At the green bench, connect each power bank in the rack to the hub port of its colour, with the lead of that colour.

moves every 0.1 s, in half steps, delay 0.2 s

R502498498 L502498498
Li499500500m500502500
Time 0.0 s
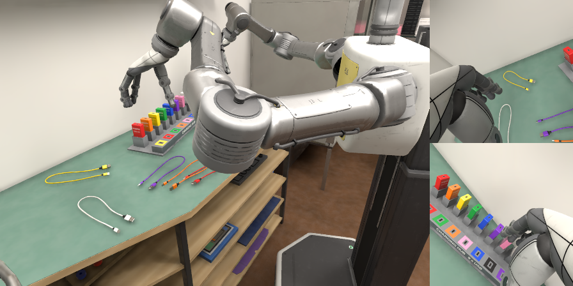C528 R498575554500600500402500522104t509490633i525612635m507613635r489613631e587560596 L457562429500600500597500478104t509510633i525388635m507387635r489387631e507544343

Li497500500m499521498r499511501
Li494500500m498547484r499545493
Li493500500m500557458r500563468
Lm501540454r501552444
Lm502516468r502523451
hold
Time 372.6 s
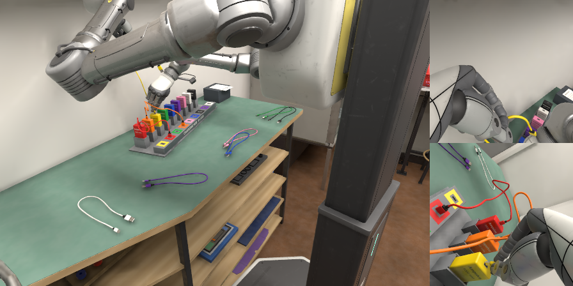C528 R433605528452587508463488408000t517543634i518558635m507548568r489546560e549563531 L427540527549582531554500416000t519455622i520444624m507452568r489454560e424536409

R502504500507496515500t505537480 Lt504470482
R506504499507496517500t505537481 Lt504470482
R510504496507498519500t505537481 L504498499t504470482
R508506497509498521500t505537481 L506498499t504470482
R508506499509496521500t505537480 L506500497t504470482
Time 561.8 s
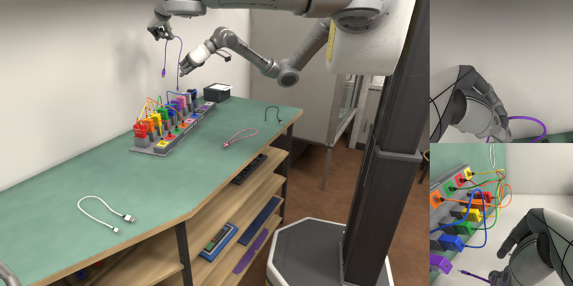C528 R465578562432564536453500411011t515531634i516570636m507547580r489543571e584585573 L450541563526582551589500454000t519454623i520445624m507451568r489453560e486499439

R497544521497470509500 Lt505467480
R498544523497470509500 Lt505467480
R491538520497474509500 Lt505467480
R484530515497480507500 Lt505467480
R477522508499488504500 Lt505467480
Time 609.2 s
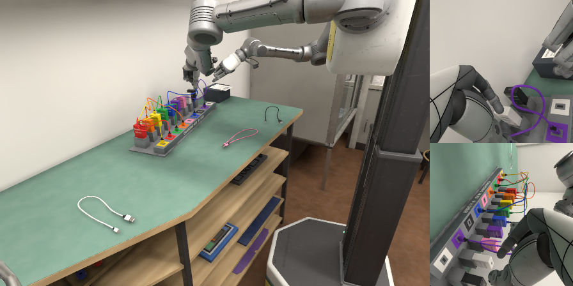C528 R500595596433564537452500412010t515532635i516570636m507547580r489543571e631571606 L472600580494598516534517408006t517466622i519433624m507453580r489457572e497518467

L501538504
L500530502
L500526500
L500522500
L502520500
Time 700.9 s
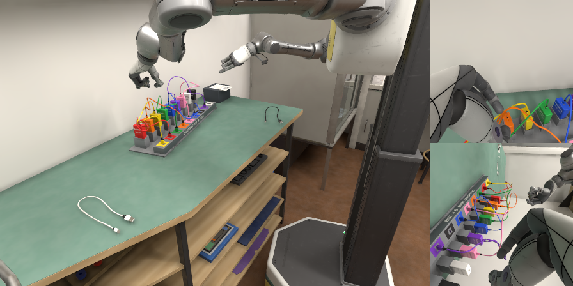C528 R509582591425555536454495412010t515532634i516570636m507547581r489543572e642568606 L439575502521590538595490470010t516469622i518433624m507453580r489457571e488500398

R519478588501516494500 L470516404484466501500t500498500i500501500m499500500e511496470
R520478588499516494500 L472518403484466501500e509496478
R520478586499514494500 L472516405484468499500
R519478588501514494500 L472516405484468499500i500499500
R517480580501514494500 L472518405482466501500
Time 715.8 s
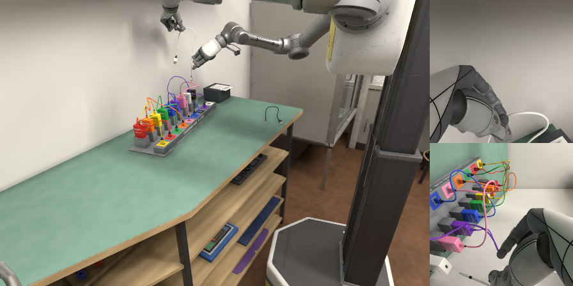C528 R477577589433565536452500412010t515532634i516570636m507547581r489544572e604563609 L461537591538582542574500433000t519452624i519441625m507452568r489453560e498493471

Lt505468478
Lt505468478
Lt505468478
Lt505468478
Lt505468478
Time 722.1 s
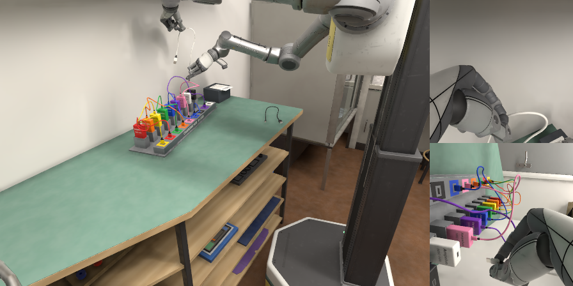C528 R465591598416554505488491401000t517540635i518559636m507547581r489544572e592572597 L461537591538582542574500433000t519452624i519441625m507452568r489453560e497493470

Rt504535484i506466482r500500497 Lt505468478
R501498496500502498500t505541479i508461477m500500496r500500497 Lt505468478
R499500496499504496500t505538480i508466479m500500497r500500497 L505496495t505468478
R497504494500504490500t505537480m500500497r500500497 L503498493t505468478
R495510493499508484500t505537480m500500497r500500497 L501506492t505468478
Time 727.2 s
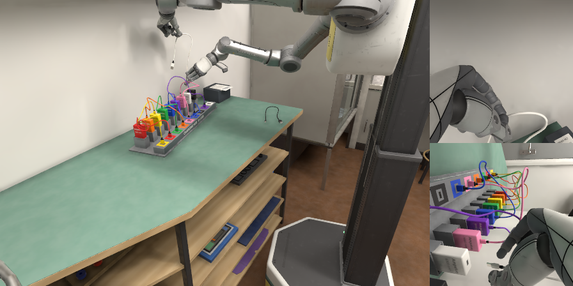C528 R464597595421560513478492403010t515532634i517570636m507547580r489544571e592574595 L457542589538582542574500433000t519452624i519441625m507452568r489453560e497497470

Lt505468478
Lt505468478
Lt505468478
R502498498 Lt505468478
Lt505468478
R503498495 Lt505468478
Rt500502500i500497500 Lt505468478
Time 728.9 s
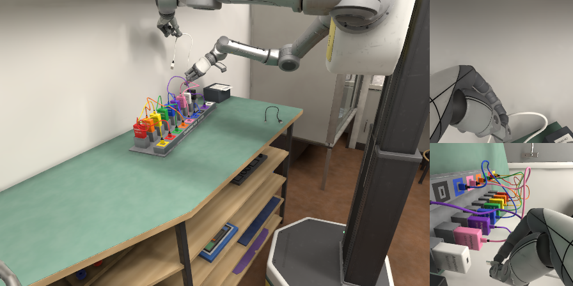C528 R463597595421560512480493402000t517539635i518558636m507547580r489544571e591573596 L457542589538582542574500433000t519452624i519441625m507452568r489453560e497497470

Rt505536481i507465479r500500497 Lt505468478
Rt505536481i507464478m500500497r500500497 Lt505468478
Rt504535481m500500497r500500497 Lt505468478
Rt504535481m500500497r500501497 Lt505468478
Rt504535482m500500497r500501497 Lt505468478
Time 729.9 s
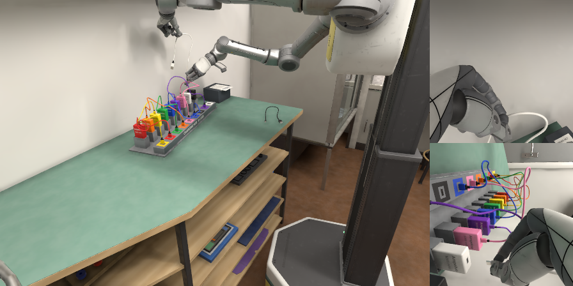C528 R463597595421560512480493402000t517542634i518557635m507547570r489545562e591573596 L457542589538582542574500433000t519452624i519441625m507452568r489453560e497497470

R494510499490508477500t504535482m500501499 L497514496t505468478
R493512497488508474500t504535482 L499516496t505468478
R493514497487508472500t504535482 L499516496t505468478
R492512499490510473500t504535482 L497514494t505468478
R494510499490508477500t504535482 L499512494t505468478
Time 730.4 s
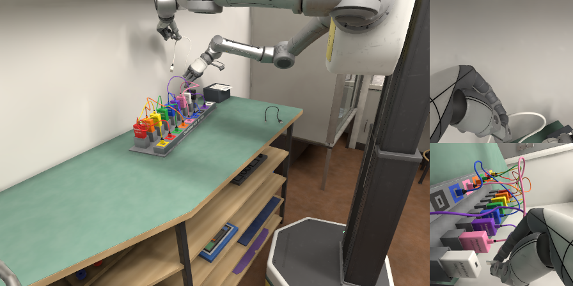C528 R462601595435576510472489405000t517542634i518557635m507548568r489546560e585569596 L456546589539582542574500433000t519452624i519441625m507452568r489453560e497500471

R498506498493506483500t504535482 L501508494t505468478
R499502496496504488500t504535482 L503504495t505468478
Rt504535482 Lt505468478
Rt504535482 Lt505468478
R502498498t504535482 Lt505468478
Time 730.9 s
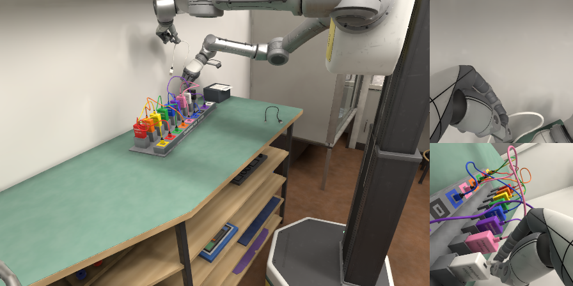C528 R460605595450586507464487407000t517542634i518557635m507548568r489546560e577565595 L455549589539582542574500433000t519452624i519441625m507452568r489453560e498502472

Rt504535482 Lt505468478
Rt504535482 Lt505468478
R501500496500500498500t504535482 L503500493t505468478
R501504496t504535482 L503502493t505468478
R499504496t505536481i508463478 L503502495t505468478
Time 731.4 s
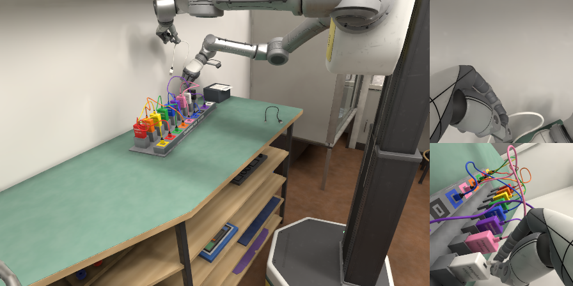C528 R460605595450586508464487407000t517542634i518557635m507548568r489546560e577565595 L455549589538582542574500433000t519452624i519441625m507452568r489453560e498502472

R498502498t505536481 L503500495t505468478
R498500500t505536481 L501498496t505468478
R498498500t504536481 L499498496t505468478
R496500499t504536481 Lt505468478
Rt504536481 L501498496t505468478
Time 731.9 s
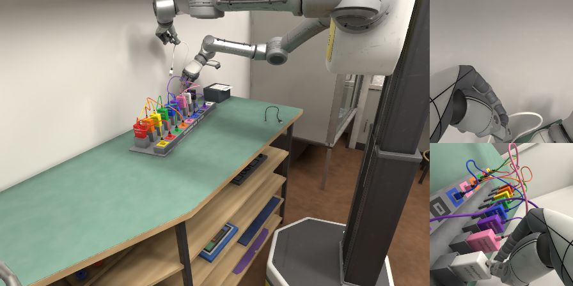C528 R460606595450586507464487407000t517542633i518557635m507548568r489546560e576564594 L455550589539582542574500433000t519452624i519441625m507452568r489453560e498503472

R500498498502500502500t504536481 L501498496t505468478
R500500500503500506500t505536481 Lt505468478
R502500498506500513500t505536481 Lt505468478
R505500495509500521500t504536481 L505496495t505468478
R509502494510500527500t505536481 Lt505468478
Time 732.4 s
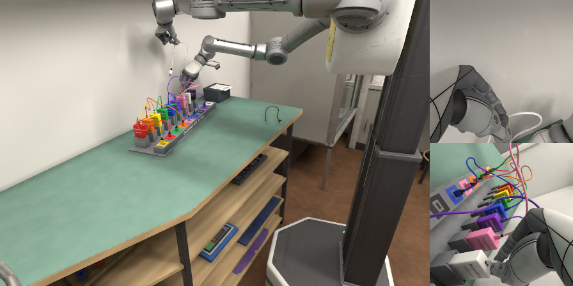C528 R459606596448585508465488407000t517542633i518557635m507548568r489546560e575564594 L454551589539582542574500433000t519452624i519441625m507452568r489453560e499504474

R511502494511500531500t505536481 L507496493t505468478
R511502494511498529500t505536481 L509496492t505468478
R509502494510496525500t505536481 L507498493t505468478
R505504495507494517500t505536481 L505498493t505468478
R506504497504492510500t505536481 L505500493t505468478
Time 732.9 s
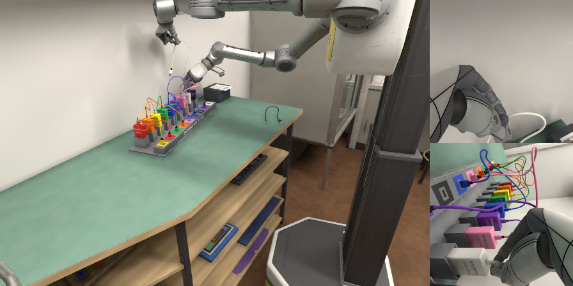C528 R460606595429569515469489406000t517542633i518557635m507548568r489546560e586573593 L455550589538582542574500433000t519452624i519441625m507452568r489453560e498503473

R504504497503500504500t505536481 Lt505468478
R501506496500512500500t505536481 L505502495t505468478
R501508496500506498500t505536481 L505502495t505468478
R502510498499492496500t505536481 L503502495t505468478
R500510498499490496500t505536481 L502502498t505468478
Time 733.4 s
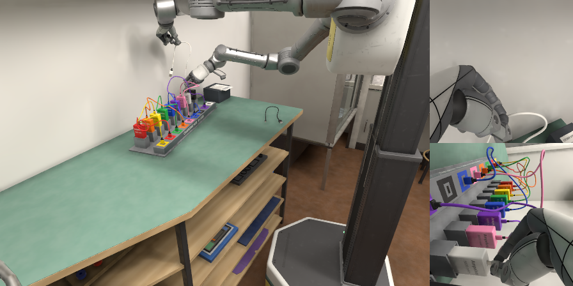C528 R460606595425564518469489406000t517542633i518557635m507548568r489546560e589576592 L455551589538582542574500433000t519452624i519441625m507452568r489453560e498504472

R500512498500498498500t505536481 L502502498t505468478
Rt505536481 L501500496t505468478
R503508495500502498500t505536481 Lt505468478
Rt505536481 Lt505468478
Rt505536481 Lt505468478
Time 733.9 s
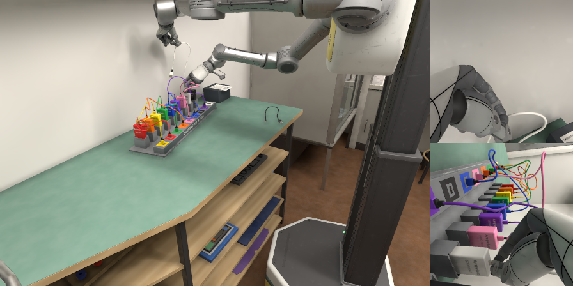C528 R460607595425564515472489405000t517542633i518557635m507548568r489546560e588575592 L455552589538582542574500433000t519452624i519441625m507452568r489453560e498504472

Rt505536481 Lt505468478
Rt505536481 Lt505468478
Rt505536481 Lt505468478
R504504497498496498500t505536481 Lt505468478
R504502497497494496500t505536481 Lt505468478
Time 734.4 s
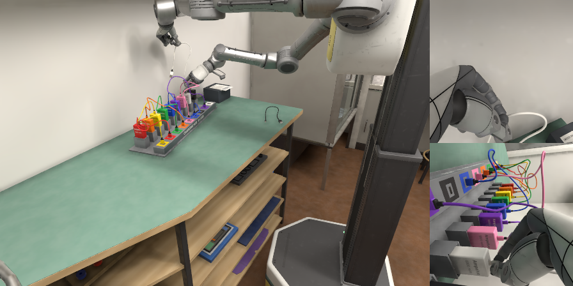C528 R460607595425565516471489405000t517542633i518557635m507548568r489546560e588575592 L455552589538582542574500433000t519452624i519441625m507452568r489453560e498504472

R502506500497496496500t505536481 Lt505468478
R502510500498496498500t505536481 Lt505468478
R504512497498498498500t505536481 Lt505468478
R504514497498498498500t505536481 Lt505468478
R502516498497498496500t505536481 Lt505468478
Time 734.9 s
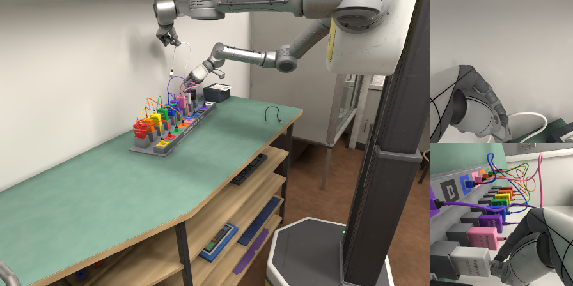C528 R460607595425566512474488404000t517542633i518557635m507548568r489546560e587573593 L455552589538582542574500433000t519452624i519441625m507452568r489453560e498504472

R502518498497498496500t505536481 Lt505468478
Rt505536481 Lt505468478
Rt504536481 Lt505468478
Rt504536481 Lt505468478
Rt504536481 Lt505468478
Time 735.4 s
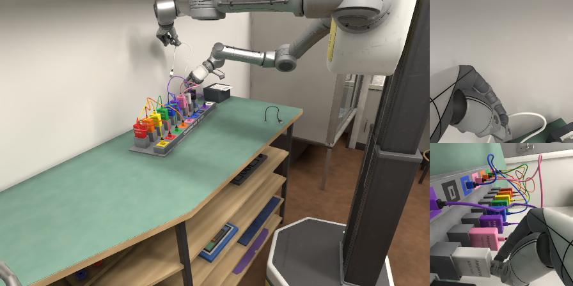C528 R460608595426566510475486404000t517542633i518557635m507548568r489546560e586573593 L455552589538582542574500433000t519452624i519441625m507452568r489453560e498504472

Rt504536481 Lt505468478
Rt504536481 Lt505468478
Rt504536481 Lt505468478
Rt504536481 Lt505468478
Rt504536481 Lt505468478
Rt504536481 Lt505468478
Rt504536481 Lt505468478
Rt504536481 Lt505468478
R503516495498500498500t504536481 Lt505468478
R504518497t504536481 Lt505468478
R504520497t504536481 Lt505468478
R503522495497498496500t504536481 L500500498t505468478
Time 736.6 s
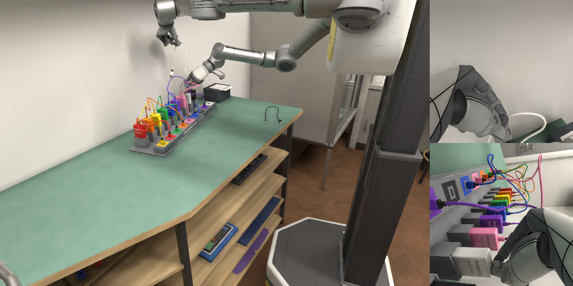C528 R461608595425566510475486404000t517542633i518557635m507548568r489546560e586573593 L455552589538582542574500433000t519452624i519441625m507452568r489453560e498504472

Rt504536481 L500500498t505468478
Rt504536481 Lt505468478
Rt504536481 Lt505468478
Rt504536481 Lt505468478
Rt504536481 Lt505468478
R503516495501502496500t504536481 Lt505468478
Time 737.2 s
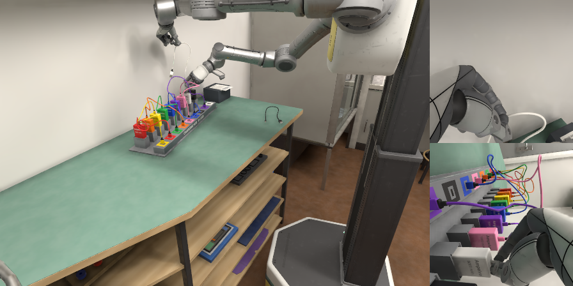C528 R461608596425566509476486404000t517542633i518557636m507548568r489546560e586573593 L455552589538582542574500433000t519452624i519441625m507452568r489453560e498505473

R503508493504502497500t504533484i507465481 Lt505468478
R503502493504502499500t501515494i503483493 Lt505468478
R503498493502502500500t500501500i500499500 Lt505468478
R503496493502502500500t500499500i500501500 Lt505468478
R503496495 Lt505468478
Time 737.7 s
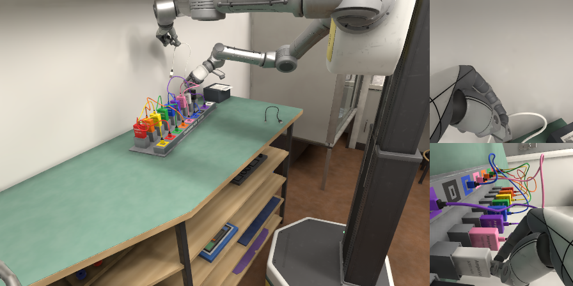C528 R461608595426566512474488404000t517541634i518557636m507548568r489546560e587573593 L455552589539582542574500433000t519452624i519441625m507452568r489453560e498505473

Rt500500499i500500499 Lt505468478
Rt500500499i500501499 Lt505468478
Rt499496499i499507499m500499502r500499502 Lt505468478
Rt499491500i499512499m500501504r500498505 Lt505468478
Ri499510500m500499504r500497507 Lt505468478
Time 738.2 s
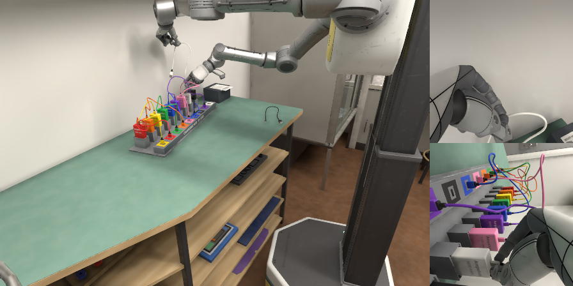C528 R461608595426566513474489404000t517539633i518559635m507548568r489546560e588574593 L455552589538582542574500433000t519452624i519441625m507452568r489453560e498504472

Rt499495501i499505501m500497505r500498507 Lt505468478
Rt500500501m500498505r500499505 Lt505468478
Rm500499504r500500503 Lt505468478
Rr500500502 Lt505468478
Rm499500502 Lt505468478
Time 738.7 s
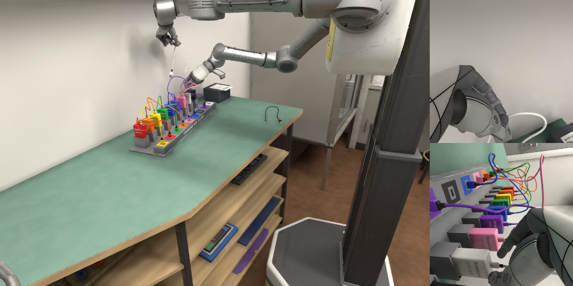C528 R461608595426566513474489404011t515531634i516571636m507546575r489543570e588574593 L455552589538582542574500433000t519452624i519441625m507452568r489453560e498504472

Rm499500502 Lt505468478
Rm500500502 Lt505468478
Rm500501502 Lt505468478
L507496493t505468478
Lt505468478
Rm500501501 Lt505468478
Lt505468478
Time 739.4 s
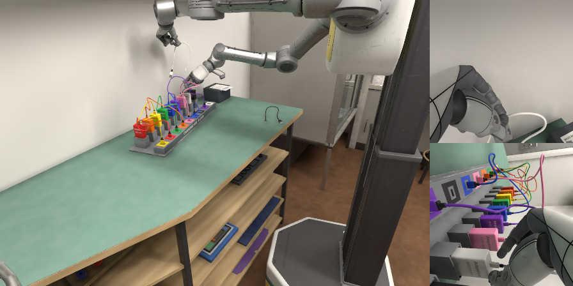C528 R461608595426566513474489404011t515531634i516570636m507546579r489543571e588574593 L455552589538582542574500433000t519452624i519441625m507452568r489453560e498504472

Lt505468478
R502498498502502500500 Lt505468478
R504496497508508499500 Lt505468478
R503496495514514500500 Lt505468478
R503494493514516500500 Lt505468478
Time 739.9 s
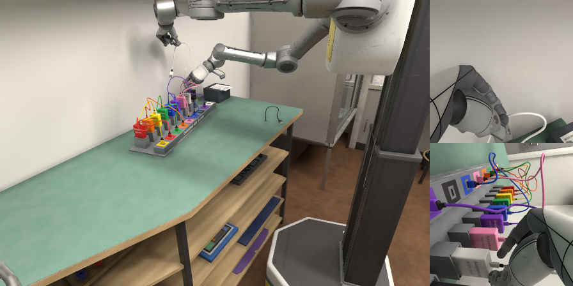C528 R461608595426566515472490404011t515531634i516570636m507547580r489543571e588574593 L455552589538582542574500433000t519452624i519441625m507452568r489453560e498504472

R501494494512514500500 Lt505468478
R501496496508508501500 Lt505468478
Lt505468478
Lt505468478
R502498498500500500500t500503500i500496500 Lt505468478
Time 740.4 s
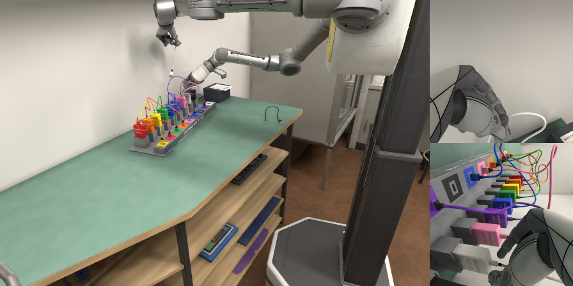C528 R461607595429564529462500408011t515531634i516570636m507547580r489543571e591577591 L455552589538582542574500433000t519452624i519441625m507452568r489453560e498504472

Rt501505500i501494500 Lt505468478
Rt501505500i501494500 Lt505468478
Rt501505500i501494500 Lt505468478
Rt501504500i501494500 Lt505468478
Rt501504500i501494500 Lt505468478
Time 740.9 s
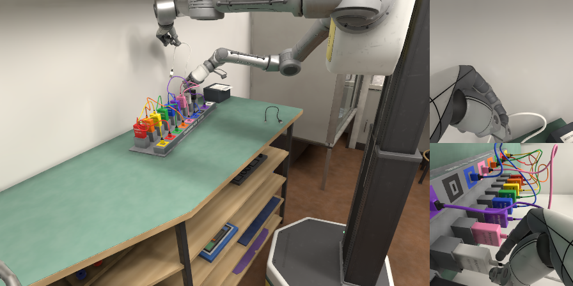C528 R461607595429564529462500408004t516536634i517565636m507547580r489543571e591577591 L455552589538582542574500433000t519452624i519441625m507452568r489453560e498504472

Rt501504500i501494499 Lt505468478
Rt500502500i500498499 Lt505468478
Rt501510496i502488495m500500499r500500499 Lt505468478
Rt503525489i505475488m500500497r500501497 Lt505468478
Rt504536481i507464479m500500496r500500497 Lt505468478
Rt505536481i508464479r500500497 Lt505468478
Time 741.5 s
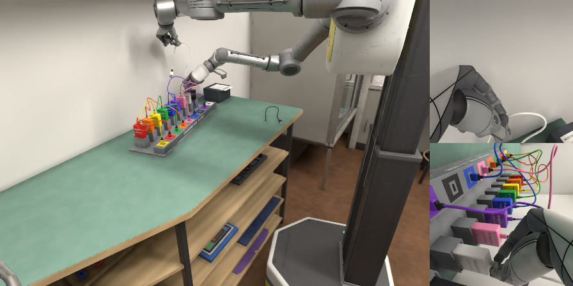C528 R461607595429564529462500408000t517540634i518558636m507547580r489543571e591577591 L455552589538582542574500433000t519452624i519441625m507452568r489453560e498504472

Rt504535482m500500497r500500497 Lt505468478
Rt504535482m500500497r500500497 Lt505468478
Rt504535482m500500497r500501497 Lt505468478
Rt504535481m500500497r500501497 Lt505468478
Rt504535481m500500497r500501497 Lt505468478
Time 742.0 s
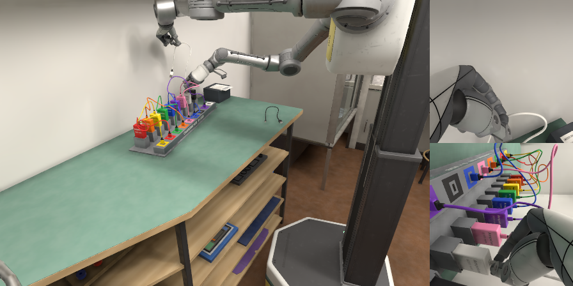C528 R461607595429564529462500408000t517542634i518557635m507547575r489544566e591577591 L455552589538582542574500433000t519452624i519441625m507452568r489453560e498504472

R502496498500498498500t504535481m500500497r500501497 Lt505468478
R500500500497492494500t504535482m500500497 Lt505468478
R498502502494488491500t504534482i508464478m500501497r500501499 Lt505468478
R500504502495492493500t504534482r500501499 Lt505468478
R502508500t504534482r500501499 Lt505468478
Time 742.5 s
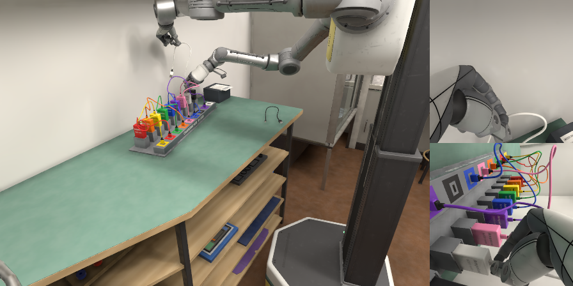C528 R461607595429566526464499407000t517543633i518558635m507547570r489545561e590576592 L455552589538582542574500433000t519452624i519441625m507452568r489453560e498504472

R502512500498498498500t504534482 Lt505468478
R502514500498498498500t504534482i508463478 Lt505468478
R502516500498498498500t504534482 Lt505468478
R500518500t504534482 Lt505468478
R500518500497500496500t504534482 Lt505468478
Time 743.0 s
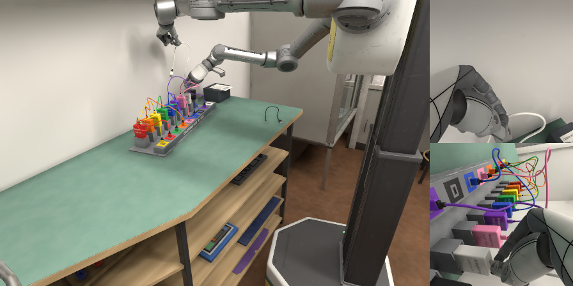C528 R461607595430568521469497405000t517543633i518558635m507549568r489546560e587573593 L455552589538582542574500433000t519452624i519441625m507452568r489453560e498504472

Rt504534482 Lt505468478
Rt504534482 Lt505468478
Rt504534482 Lt505468478
Rt504534482 Lt505468478
Rt504534482 Lt505468478
Rt504534482 L498500498t505468478
Rt504534482 Lt505468478
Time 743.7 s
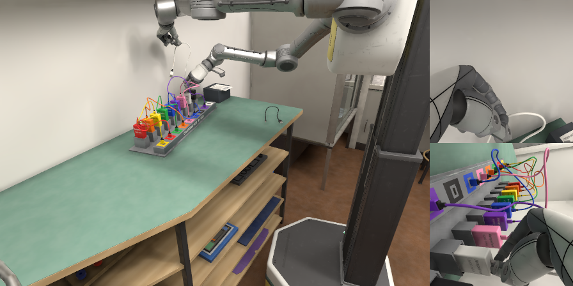C528 R461608596430569520469496405000t517543633i518558635m507549568r489546560e587573593 L456552589538582542574500433000t519452624i519441625m507452568r489453560e498504472

Rt504534482 Lt505468478
Rt504534482 L500500498t505468478
Rt504534482 L500500498t505468478
Rt504534482 Lt505468478
Rt504534482 Lt505468478
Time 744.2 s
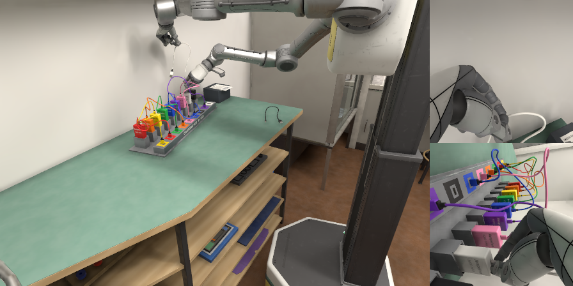C528 R461608596430569520469496405000t517543633i518558635m507549568r489546560e587573593 L455552589538582542574500433000t519452624i519441625m507452568r489453560e498505473

Rt504534482 Lt505468478
R502512498502500498500t504534482 Lt505468478
R502506498504502499500t504530485i507468482 Lt505468478
R501502496504504499500t501513495i502486494 Lt505468478
R501500496504502499500t500499500i500501500 Lt505468478
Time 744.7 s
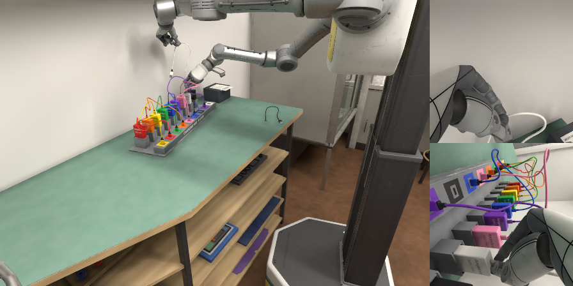C528 R461608596430569520469497405000t517543633i518558635m507549568r489546560e587573593 L455552589538582542574500433000t519452624i519441625m507452568r489453560e499505473

R501498496 Lt505468478
Lt505468478
Rt500500499i500500499 Lt505468478
Rt500499500i500502500 Lt505468478
R502498498t499494500i499507500m500500502r500499502 Lt505468478
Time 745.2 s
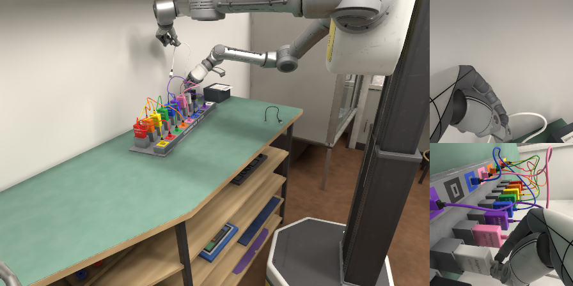C528 R461607596431568523468499405000t517540634i517560636m507549568r489546560e588573593 L454552589538582542574500433000t519452624i519441625m507452568r489453560e498505473

Rt498490501i498511500m500498504r500499506 Lt505468478
Rt499492501i499508500m500499508r500499507 Lt505468478
Rt499497500m500499504r500499506 Lt505468478
Rm500500502r500499505 Lt505468478
Ri500499500m500500502r500499504 Lt505468478
